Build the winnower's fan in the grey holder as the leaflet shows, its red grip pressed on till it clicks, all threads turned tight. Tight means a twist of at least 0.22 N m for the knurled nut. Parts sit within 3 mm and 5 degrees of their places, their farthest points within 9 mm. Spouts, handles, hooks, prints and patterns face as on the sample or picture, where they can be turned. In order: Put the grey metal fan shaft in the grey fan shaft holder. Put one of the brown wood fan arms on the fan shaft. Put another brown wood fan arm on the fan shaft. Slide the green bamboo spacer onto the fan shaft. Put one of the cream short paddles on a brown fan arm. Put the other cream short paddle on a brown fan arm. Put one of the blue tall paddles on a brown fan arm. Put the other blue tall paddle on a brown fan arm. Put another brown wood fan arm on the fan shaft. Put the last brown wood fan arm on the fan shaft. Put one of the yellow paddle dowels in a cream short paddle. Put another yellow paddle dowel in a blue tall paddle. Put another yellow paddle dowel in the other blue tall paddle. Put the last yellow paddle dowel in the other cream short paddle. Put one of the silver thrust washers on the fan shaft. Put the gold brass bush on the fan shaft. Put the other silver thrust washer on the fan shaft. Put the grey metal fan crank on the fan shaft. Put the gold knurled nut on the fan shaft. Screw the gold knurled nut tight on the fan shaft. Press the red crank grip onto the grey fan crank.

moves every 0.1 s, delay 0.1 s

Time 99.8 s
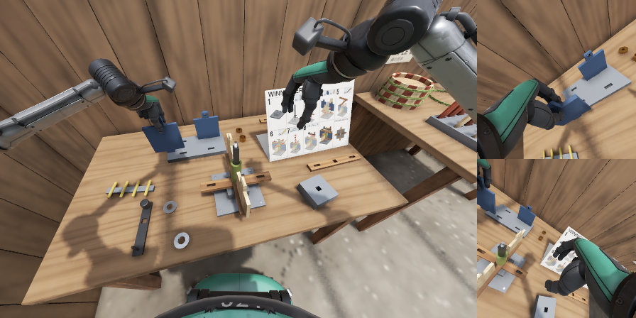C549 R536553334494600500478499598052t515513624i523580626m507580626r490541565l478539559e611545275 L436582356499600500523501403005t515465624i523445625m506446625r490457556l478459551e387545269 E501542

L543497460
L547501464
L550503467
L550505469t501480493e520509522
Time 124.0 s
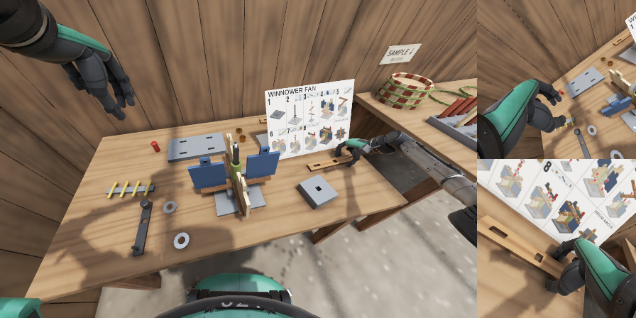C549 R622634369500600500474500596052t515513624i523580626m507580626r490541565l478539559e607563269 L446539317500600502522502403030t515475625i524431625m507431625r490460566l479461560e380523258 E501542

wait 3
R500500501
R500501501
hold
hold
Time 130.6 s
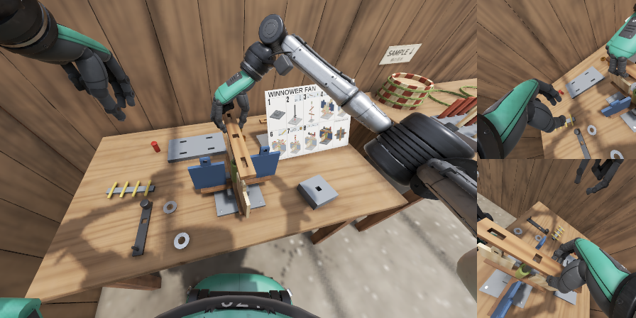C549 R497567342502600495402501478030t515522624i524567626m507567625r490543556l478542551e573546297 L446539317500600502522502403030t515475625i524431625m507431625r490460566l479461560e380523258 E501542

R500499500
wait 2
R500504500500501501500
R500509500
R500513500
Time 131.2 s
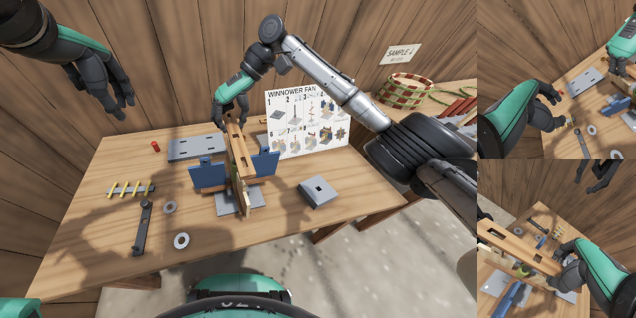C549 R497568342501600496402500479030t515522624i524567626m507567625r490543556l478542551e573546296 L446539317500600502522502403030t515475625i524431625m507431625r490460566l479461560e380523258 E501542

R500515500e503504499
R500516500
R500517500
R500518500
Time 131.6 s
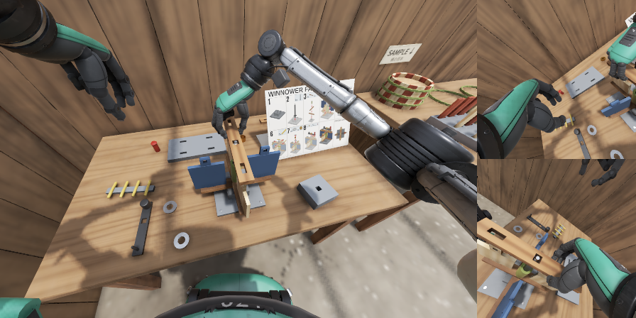C549 R497574342501600495402500479030t515522624i524567626m507567625r490543556l478542551e575548296 L446539317500600502522502403030t515475625i524431625m507431625r490460566l479461560e380523258 E501542

R500519500
R500516500
R500512500
R500509500
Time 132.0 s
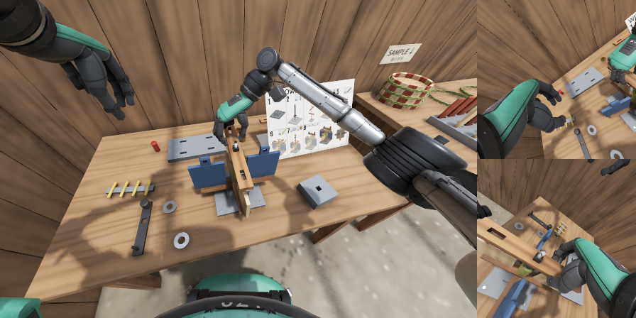C549 R497581342501600495402500479030t516522624i524567626m507568625r490543556l478542551e575552295 L446539317500600502522502403030t515475625i524431625m507431625r490460566l479461560e380523258 E501542

R500510500t502526493
R500512500
R501513500
R501515499
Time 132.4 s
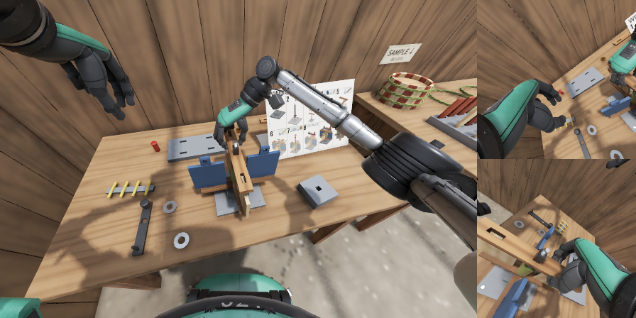C549 R497585342501600496402500479030t515522624i524567626m507567625r490543556l478542551e575554294 L446539317500600502522502403030t515475625i524431625m507431625r490460566l479461560e380523259 E501542

R500511500
R500510500
R500508500
R500508500
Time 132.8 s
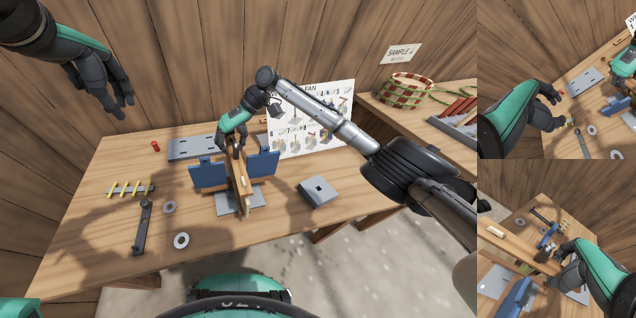C549 R497590342501600495402500479030t515522625i524567626m507567625r490543556l478542551e575556293 L446539317500600502522502403030t515475625i524431625m507431625r490460566l479461560e380523258 E501542

R500510500t503527492
R501512500
R501514500t504529491i498485495m498487495
R501514500t504531490i498484495m498486495
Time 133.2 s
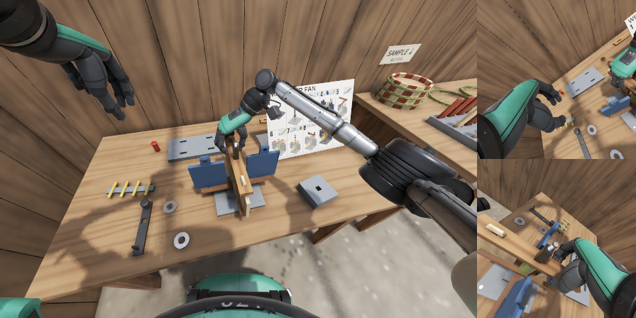C549 R497591343501600496402500479030t515522624i524567626m507567625r490543556l478542551e575557293 L446539317500600503522503403030t515475625i524431625m507431625r490460566l479461560e380523259 E501542

R501512499t504532489
R501511499t505535488i498483495m500485494
Rt502514496i499492498m500495498
Rt501508498i499493498m500497499
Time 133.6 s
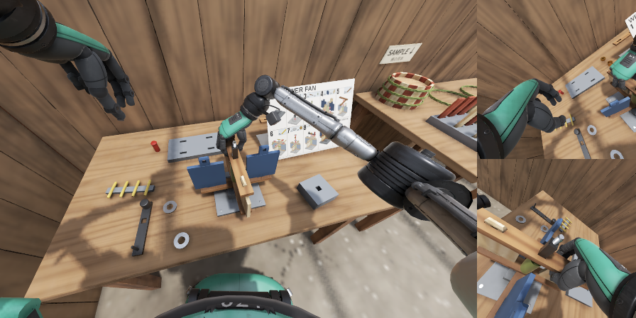C549 R497595342501600496402500479008t517536621i523560623m506558622r490543556l478542551e575558292 L446539317500600502522502403030t515475625i524431625m507431625r490460566l479461560e380523258 E501542

Rt500505499i499496499m500499500
Rt500501500i499499500m500501501
Rt500498500i500501500m500503501
Rt500496501i500502500m500504501
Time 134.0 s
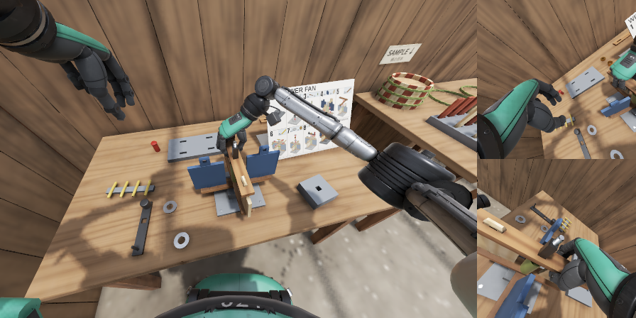C549 R497595342501600496402500479011t516533622i523560624m506559623r490543555l478542551e575558292 L446539317500600502522502403030t515475625i524431625m507431625r490460566l479461560e380523258 E501542

R500501500t500500501i500498500m500500501r500500501
Ri500498501r500500502l501499501
R500501500t500505499i500497500m500497500
R500502500t500501500i500499500m500500501l500500501
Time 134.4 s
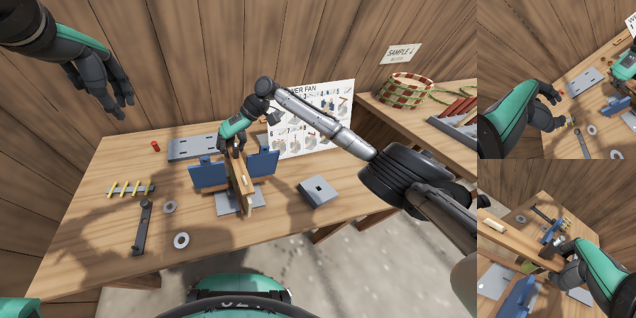C549 R497595342501600496402500479015t516531624i523560624m506561624r490543556l478542551e575558292 L446539317500600502522502403030t515475625i524431625m507431625r490460566l479461560e380523258 E501542

R500503500t500501500i500498500m500500501r500499502l500500502
R500504500r500499503l500499502
Rt500501500r500499503l501499503
Rt501500500i500499500r500500503
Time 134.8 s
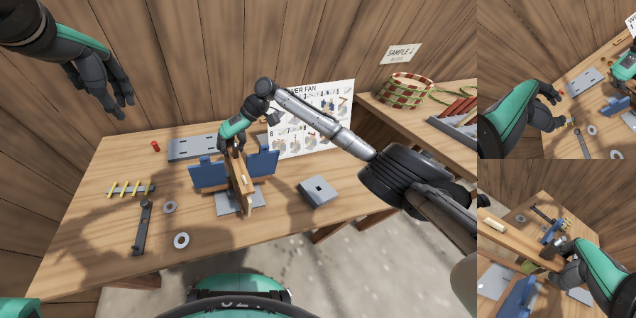C549 R497596342501600496402500479015t515531624i523560625m506560625r490542558l478541553e575558292 L446539317500600502522502403030t515475625i524431625m507431625r490460566l479461560e380523259 E501542

Rm500501500r500500503l501500502
Rr500500503l500499502
Rt500500501r500500503
Rl500500502
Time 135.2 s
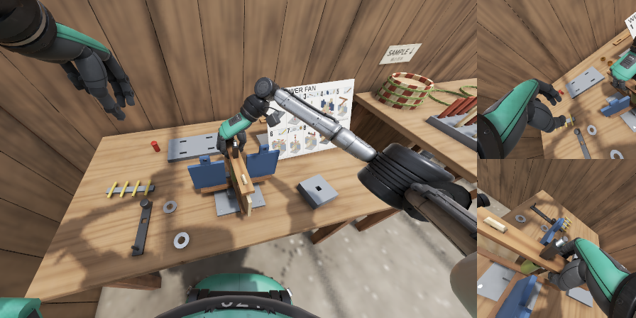C549 R497596342501600496402500479016t516530624i524560625m506561625r490541561l479540556e575559292 L446539317500600502522502403030t515475625i524431625m507431625r490460566l479461560e380523259 E501542

Rr499500502
Rr499500502
Rt500500499
R501497500t500500499i500499500r501500500
R501492500t500499500i500501500
R500489501t500498501i500502500m500502500
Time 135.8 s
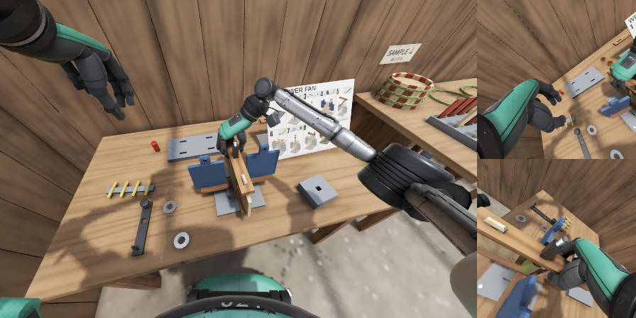C549 R497596342501600496402500479017t515529624i524560625m506561625r490541563l479540558e575558292 L446539317500600502522502403030t515475625i524431625m507431625r490460566l479461560e380523259 E501542

R500488500t500498501i500502500m500503500
R500488499t500498500i500502500m500503500
R501485498501500500500t500496499i500506499m500506500e504492501
R501479497502500501500t500491499i500513499m500511500r499500502l500499501e507490501
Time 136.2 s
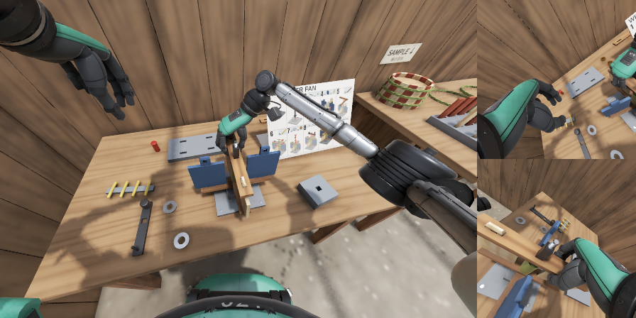C549 R497591342501600496402500479024t515525625i524564626m506564625r491541563l479540558e575557293 L446539317500600502522502403030t515475625i524431625m507431625r490460566l479461560e380523258 E501542

R502473496503500501500t500489499i499514499m500511500
R502476497m500508500
R502483498502500500500t500499500i500502500m500503500r500500502l500500501
R501492499t500503500i501498500
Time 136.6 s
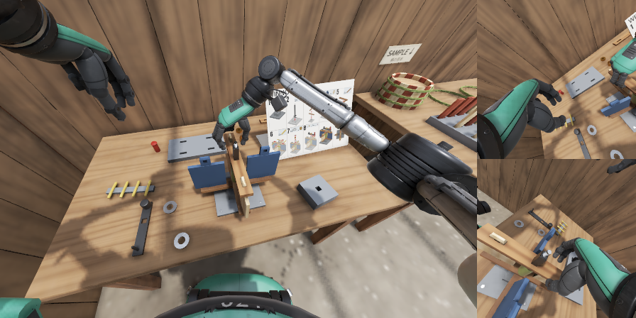C549 R498583341500600499402500479048t515514624i523579625m506576625r490541564l478539559e578553294 L446539317500600502522502403030t515475625i524431625m507431625r490460566l479461560e380523258 E501542

hold
Ri500498500
hold
R500500499t500502500i500498500m500498500
R501500495t500508500i500493500m500492500
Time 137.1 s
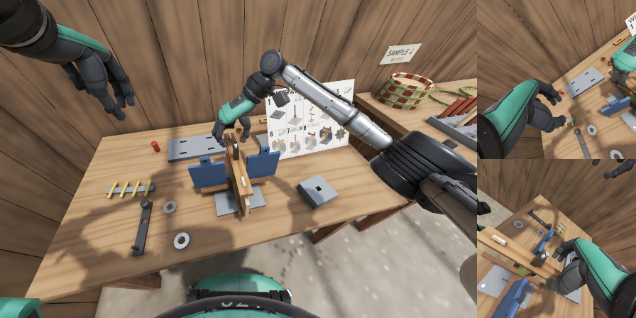C549 R498580341500600500402500479045t515517624i524576625m506577625r490541566l478539560e578553293 L446539317500600502522502403030t515475625i524431625m507431625r490460566l479461560e380523258 E501542

R502500489t500511500i500489500m500488500
R504499480t500511500i500489500m500488500
R507499473t500510500i500490500m500495500
R508500468t500503500i500496500m500495500
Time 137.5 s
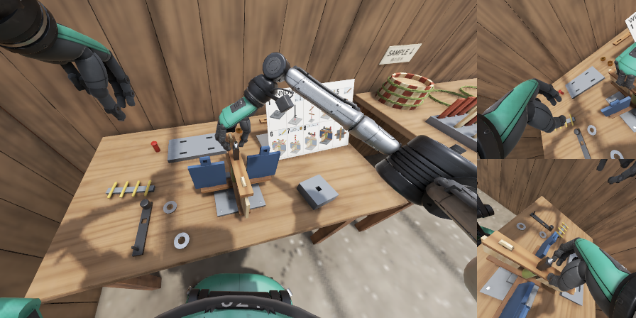C549 R499580335500600500402500480021t515528624i524565625m506564625r490541566l478539560e581554292 L446539317500600502522502403030t515475625i524431625m507431625r490460566l479461560e380523258 E501542

R508501466t500502500i500496500
R507501467t500502499i500499500m500498499
R506502469t501515495i499493498m500493497r500500498l501500498
R505510476t503527489i498487495m500488494r500500497
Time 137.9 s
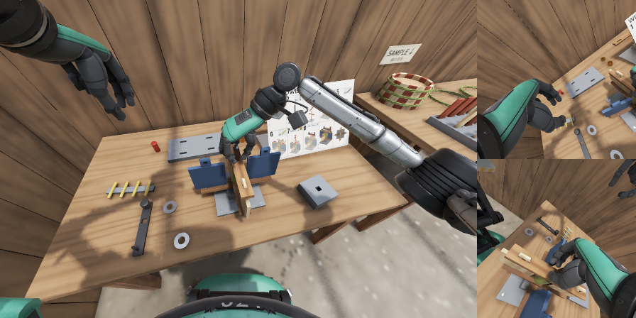C549 R502580322500600501402500480012t515533624i524560625m506561625r490541565l478539559e590557287 L446539317500600502522502403030t515475625i524431625m507431625r490460566l479461560e380523258 E501542

R503514487t503527488i497486495m499487494l501501497
R502514495t502516493i498491497m499492497r500500497e506503495
R500512498t499486505i501505502m501507504r500499503l500500502
R500510499t499485505i502505502m501508504r500500502l500500502
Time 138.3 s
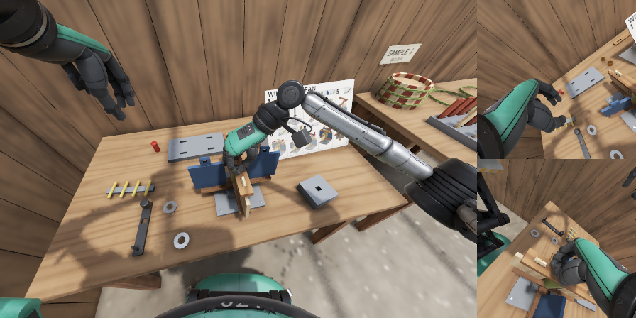C549 R503585317500600500402500480000t516548619i522555624m505552622r490541562l479540556e594559283 L446539317500600502522502403030t515475625i524431625m507431625r490460566l479461560e380523258 E501542

R500509500i501505502r500500502l500500502
R501510501t499492503i501506502r500500502l500500501
R501512501t499492503
R501513501i501506501m500502501
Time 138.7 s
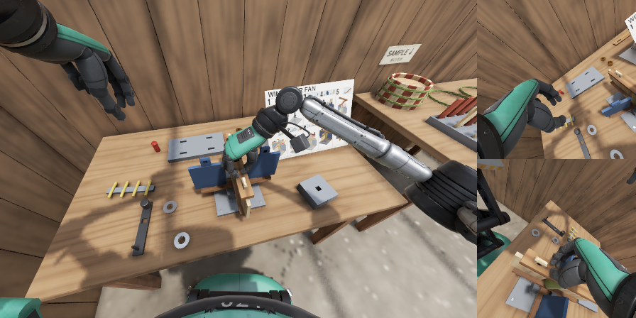C549 R503588317500600500402500479005t515538623i523558625m506559625r490540565l479539559e594560283 L446539317500600503522503403030t515475625i524431625m507431625r490460566l479461560e380523259 E501542

R501513501t499493502
R501514502t499492502i501506502m501503502
R501516502t499491502
hold
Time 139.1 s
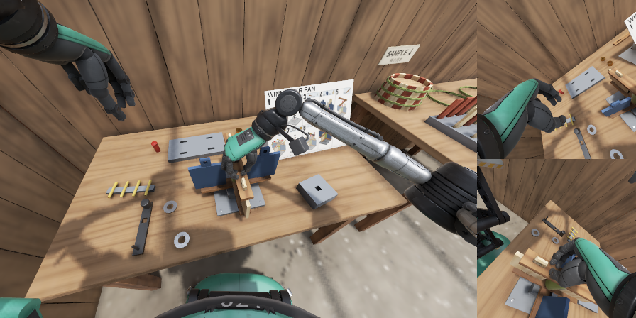C549 R502589317499600501402499479006t516537623i524558624m506558624r490540566l479539559e594561283 L446539317500600503522503403030t515475625i524431625m507431625r490460566l479461560e380523259 E501542

R502516503t498490502i500507502m500504502
Rt498490503m500505503
Rt498489503i501508503
R502515503t497488503m500506503
R502511503
R502505503t497487503i501509502m500507503
R502494503m501507503
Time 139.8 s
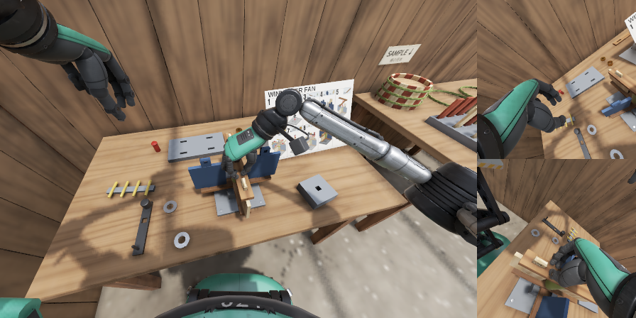C549 R503588317499600501402499479006t516537624i523558625m506558625r490540566l479539559e594560283 L446539317500600503522503403030t515475625i524431625m507431625r490460566l479461560e380523259 E501542

R502482502t497487502i501506501l500499501
R502475500i500496499m500502501
R503475498t501505498i500494498m500497498
R511480497t502509498m500496498
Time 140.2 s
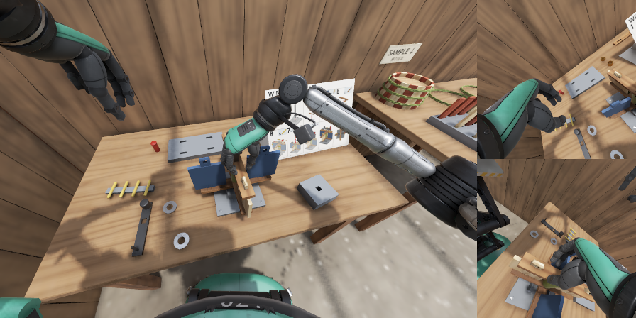C549 R503581317500600500402500479025t513524626i524563626m507564627r490540566l479539560e594558284 L446539317500600502522502403030t515475625i524431625m507431625r490460566l479461560e380523258 E501542

R522485497m500497498
R535487499t501504499
R543487501
R542489502t500501500m500499500e526490482
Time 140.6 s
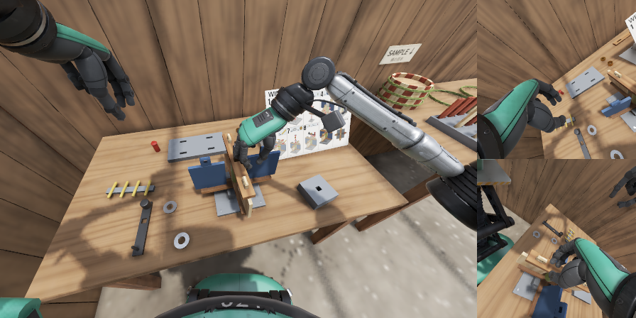C549 R514575316500600500402500480012t515533624i524560625m507560625r490540566l479539560e600555281 L446539317500600502522502403030t515475625i524431625m507431625r490460566l479461560e380523258 E501542

R536491501
R525493501
R515495501
R507498500
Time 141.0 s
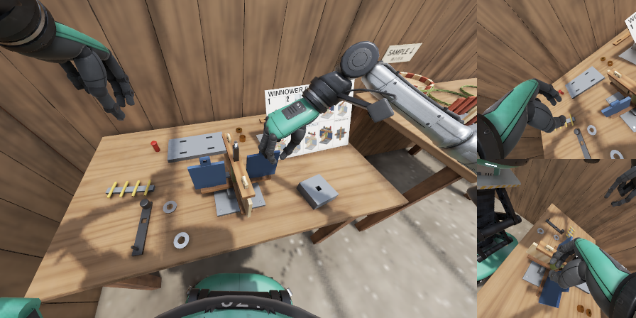C549 R527571316500600500402500479011t515534624i524560625m507560625r490540566l479539560e608552274 L446539317500600502522502403030t515475625i524431625m507431625r490460566l479461560e380523258 E501542

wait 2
R500500500
B500500499
B499498492
B498496477
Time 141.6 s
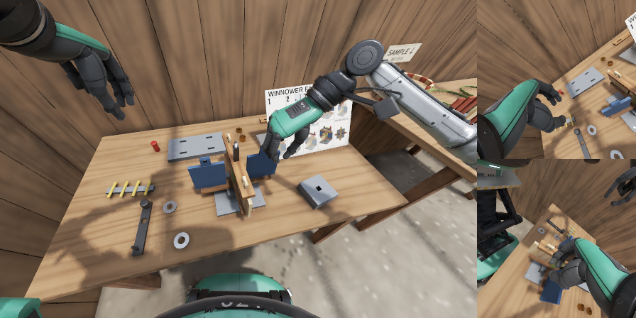C549 R528571316500600500402500479011t515534624i524560625m507560625r490540566l479539560e609551274 L446539317500600502522502403030t515475625i524431625m507431625r490460566l479461560e380523258 E501542

B496492460
B495490446
B493487435
B492487428
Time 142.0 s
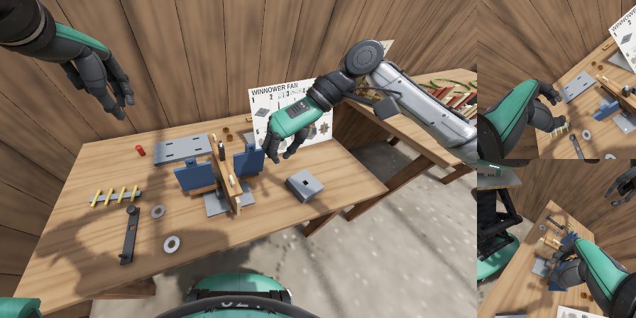C549 R528571316500600500402500479011t515534624i524560625m507560625r490540566l479539560e610551274 L446539317500600502522502403030t515475625i524431625m507431625r490460566l479461560e381523258 E501542

B492486426
B493487428
B493487434
B494490445
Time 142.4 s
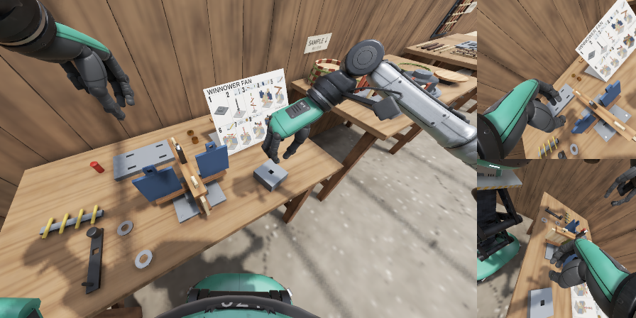C549 R528571317500600500402500479011t515534624i524560625m507560625r490540566l479539560e609551274 L446539317500600502522502403030t515475625i524431625m507431625r490460566l479461560e380523259 E501542

B496492459
B498496475
B500498488
B502500487
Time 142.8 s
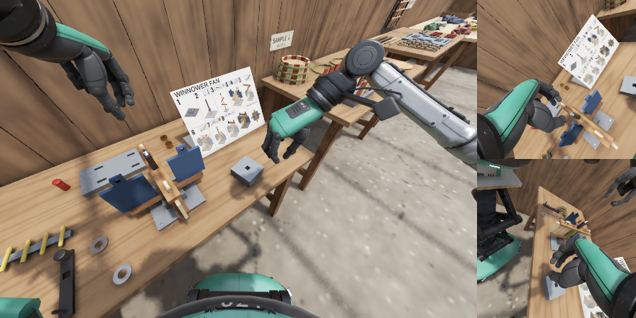C549 R528571317500600500402500479011t515534624i524560625m507560625r490540566l479539560e609552274 L446539317500600502522502403030t515475625i524431625m507431625r490460566l479461560e380523259 E501542

B504499474
B506499456
B508498443
B510498433
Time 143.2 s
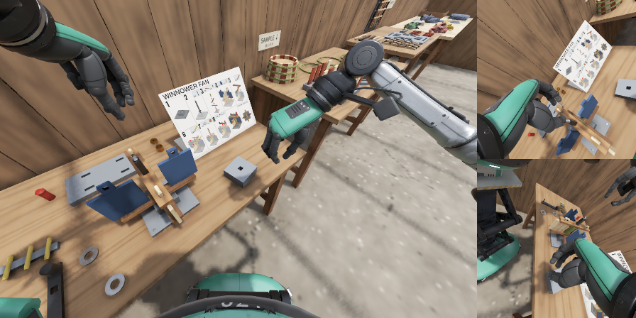C549 R528571316500600500402500479011t515534624i524560625m507560625r490540566l479539560e610551274 L446539317500600503522502403030t515475625i524431625m507431625r490460566l479461560e381523258 E501542

B511497428
B511497426
B510498429
B509498435
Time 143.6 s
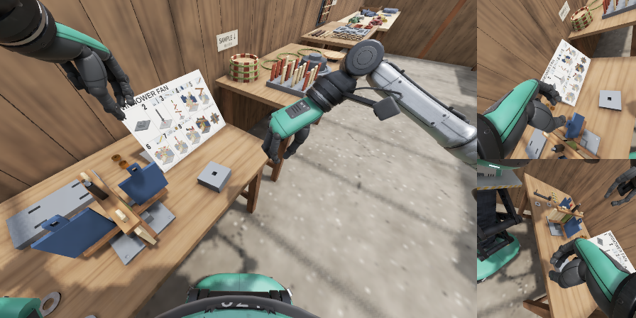C549 R528571316500600500402500479011t515534624i524560625m507560625r490540566l479539560e610551273 L446539317500600502522502403030t515475625i524431625m507431625r490460566l479461560e380523258 E501542

B507498446
B506499461
B503500478
B502501489
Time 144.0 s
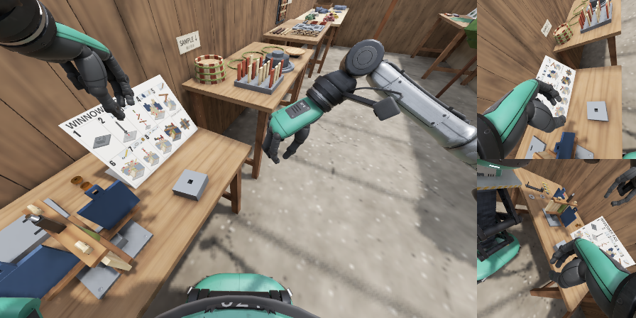C549 R528571316500600500402500479011t515534624i524560625m507560625r490540566l479539560e609551273 L446539317500600502522502403030t515475625i524431625m507431625r490460566l479461560e380523258 E501542

B502503486
B506508472
B509512455
B512515442
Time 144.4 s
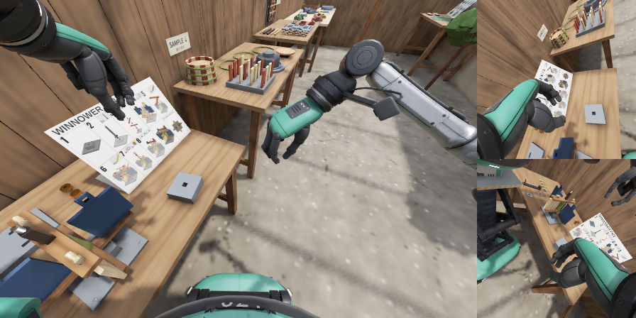C549 R528571317500600500402500479011t515534624i524560625m507560625r490540566l479539560e609552274 L446539317500600503522503403030t515475625i524431625m507431625r490460566l479461560e380523259 E501542

B514517433
B515519427
B515520426
B515519429
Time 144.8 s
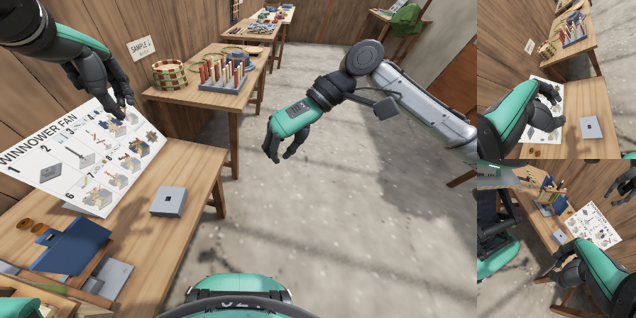C549 R528571316500600500402500479011t515534624i524560625m507560625r490540566l479539560e609551274 L446539317500600502522502403030t515475625i524431625m507431625r490460566l479461560e380523258 E501542

B513517436
B511514446
B508510459
B505506475
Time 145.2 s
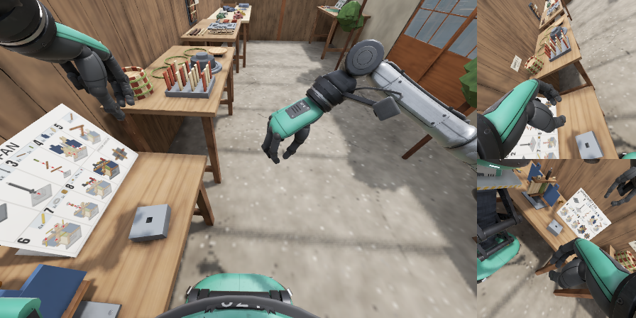C549 R528571316500600500402500479011t515534624i524560625m507560625r490540566l479539560e610551273 L446539317500600502522502403030t515475625i524431625m507431625r490460566l479461560e380523258 E501542

hold
hold
hold
hold
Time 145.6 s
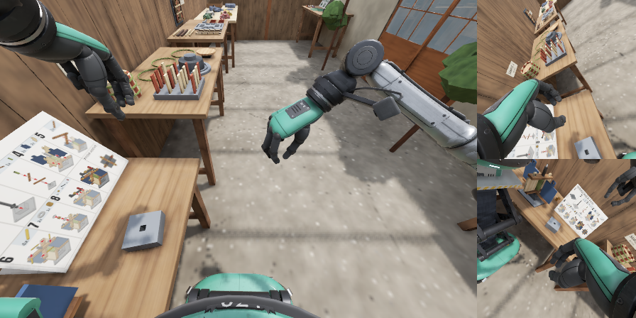C549 R528571316500600500402500479011t515534624i524560625m507560625r490540566l479539560e609551274 L446539317500600502522502403030t515475625i524431625m507431625r490460566l479461560e380523258 E501542

hold
hold
E512500
E538499
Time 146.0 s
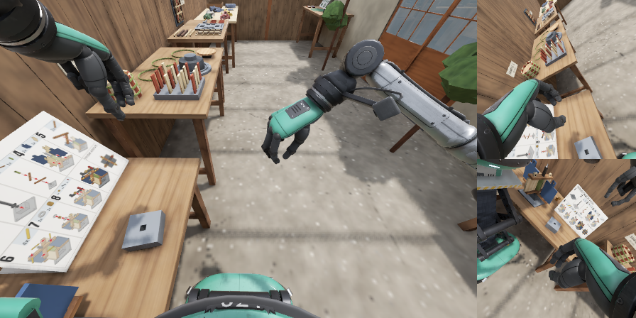C549 R528571316500600500402500479011t515534624i524560625m507560625r490540566l479539560e609551274 L446539317500600502522502403030t515475625i524431625m507431625r490460566l479461560e380523258 E501542

E572498
E606497
E631496
E644496
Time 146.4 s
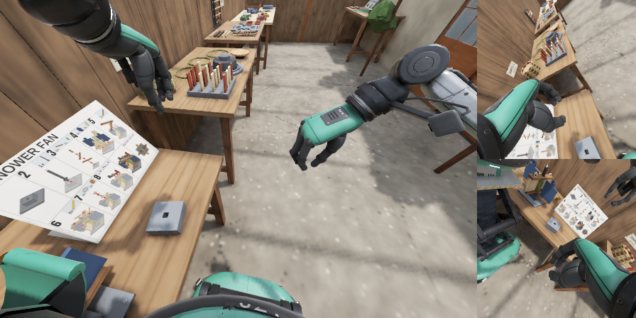C548 R547571308500600500400500502011t515534624i524560625m507560625r490540566l479539560e617552248 L467539327500600502500502400030t515475625i524431625m507431625r490460566l479461560e390524285 E514542

E643496
E628497
E600498
E563498
